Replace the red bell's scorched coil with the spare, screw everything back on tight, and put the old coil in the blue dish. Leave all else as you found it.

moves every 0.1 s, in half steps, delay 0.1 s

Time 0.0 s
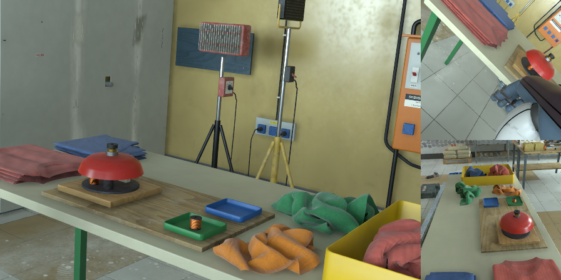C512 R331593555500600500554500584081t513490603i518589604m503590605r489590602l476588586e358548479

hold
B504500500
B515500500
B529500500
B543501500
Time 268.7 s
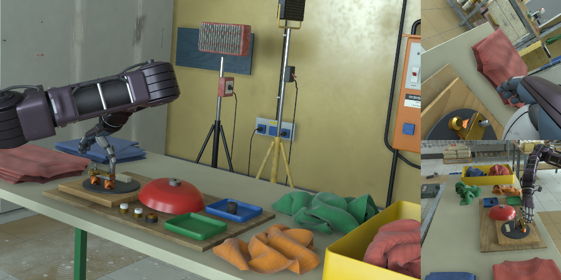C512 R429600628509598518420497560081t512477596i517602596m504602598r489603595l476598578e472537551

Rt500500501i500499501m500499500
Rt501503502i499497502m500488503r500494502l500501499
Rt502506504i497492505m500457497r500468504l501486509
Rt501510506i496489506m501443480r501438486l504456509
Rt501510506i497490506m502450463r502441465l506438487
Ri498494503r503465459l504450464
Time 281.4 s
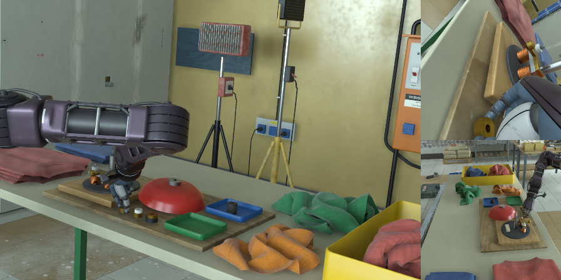C512 R452623597522597514444500583010t512523604i513555605m505537559r492534552l483533547e480554517

R486460509500484500500
R472444519500466500500i502485495m500500497r500500498l500500498
R452434538500452500500
R440434556500444500500r500501498l500501498
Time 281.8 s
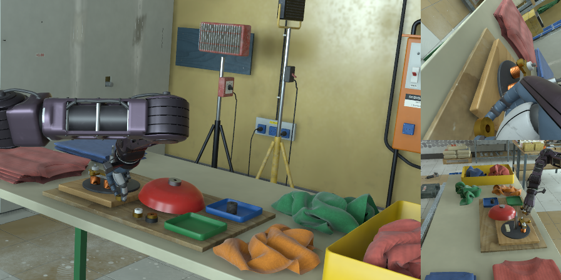C512 R448615600519597517432500573010t513523604i513555605m505537556r492533550l482533545e480550518

R434440571500436500500m500501498r500501498
R437446579500432500500
R440454586500432500500
R446462591500432500500
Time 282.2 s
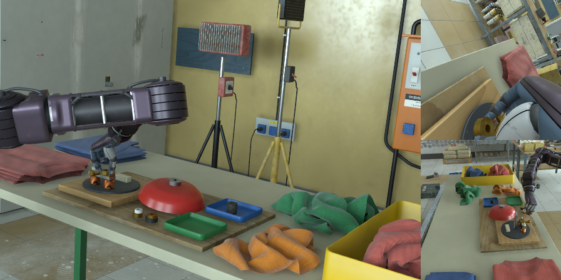C512 R436603615510597524407501536010t513523604i513555605m505538553r492534548l482534543e478545536

R455476587500434500500e454518623
R465490577500438500500e448520608
R479506552502446501500r500501499l500501499e454526585
R488518530502456501500e464526558
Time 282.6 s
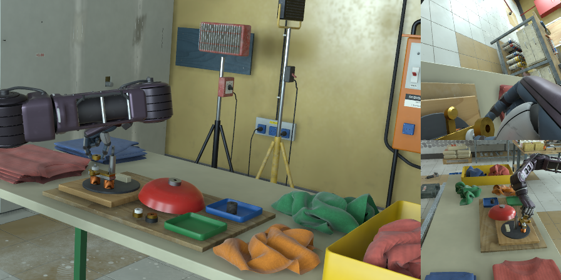C512 R427599633497597525401500486010t513523604i513555605m505538553r492534548l482534543e467550565

R496514512503474499500
R499506502
hold
hold
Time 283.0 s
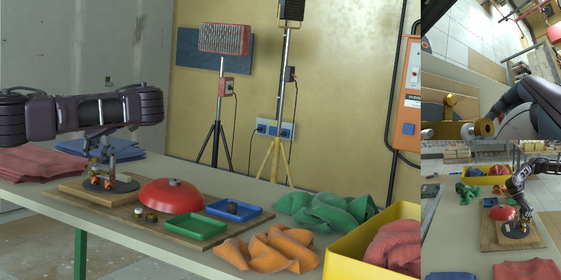C512 R426601635494597525403500474010t513523604i513555605m505538553r492535547l482535542e465552569

hold
R500502500
R500504500499500502500
R500508500
R498510499
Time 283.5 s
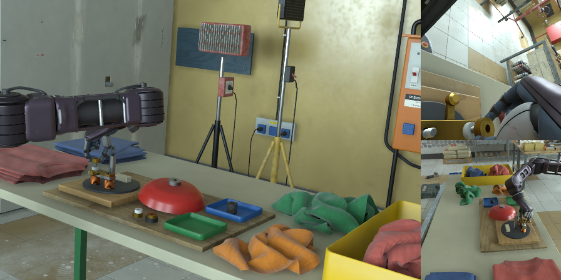C512 R427602635493597525403499475010t513523604i513555605m505538553r492535547l482535542e465553569

R496510498
hold
hold
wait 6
R497498501500512500500
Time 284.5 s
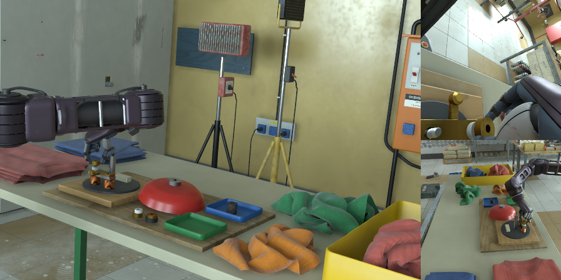C512 R427604635493597525403499475010t513523604i513555605m505538553r492535547l482535542e465554569

R497498501501530498500
R497498501499568497500
R495498502501598498500e528448447
R495498502502598501500t501513496r499501500
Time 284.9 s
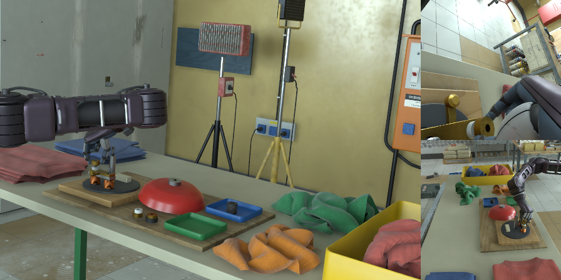C512 R427604635500597525400501498010t513524604i512555605m505538553r492535547l482535542e468552564

R495498502502580501500
R496498503500568500500
R496498503501562498500
R497498501500558500500e457418516
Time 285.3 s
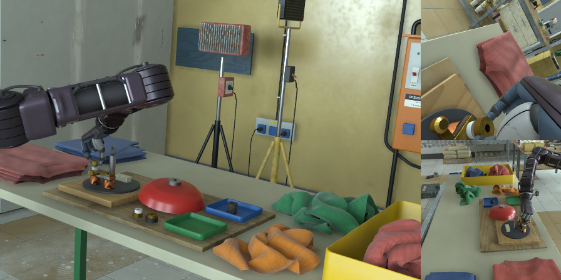C512 R427604635515597521417501555010t513523604i513555605m505538553r491536547l482535542e468537559

R496500500499552502500e479466509
R497500501499552502500e508520502
R499498502502554501500e516542504
R498498504501566498500
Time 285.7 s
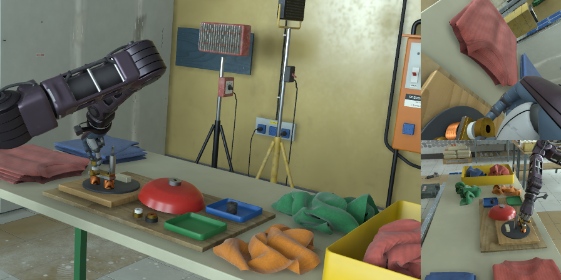C512 R426604635522597513448501585010t512523604i513555605m505538553r491536547l482535542e465531562

R498498504501592498500
R497498505500614500500e449502566
R497500505500624500500e422476576
R498500504501624498500e391452580
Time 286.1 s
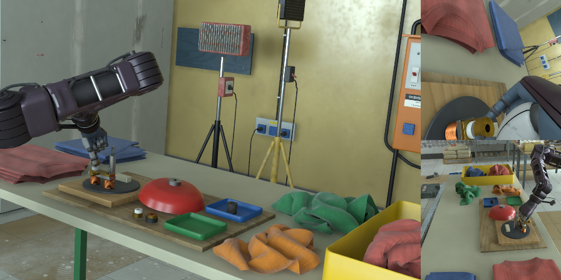C512 R426604635525597496513501599010t512523604i513554605m505538553r491536547l482535542e456532573

R501498503499622497500e373444572
R503498504501624498500e380468563
R504498502501626498500e386488555
R502498501501602498500e406496540
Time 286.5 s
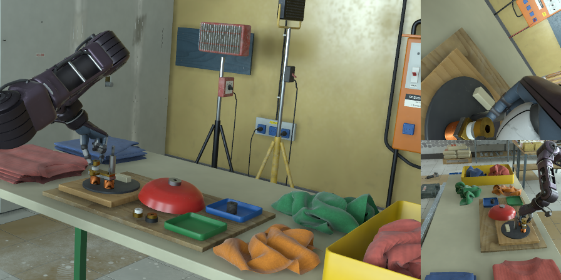C512 R427604636516597479578500562011t512523604i513554605m505538553r491536547l482535542e437525584

R498498499500554500500
R498498499500516500500
hold
hold
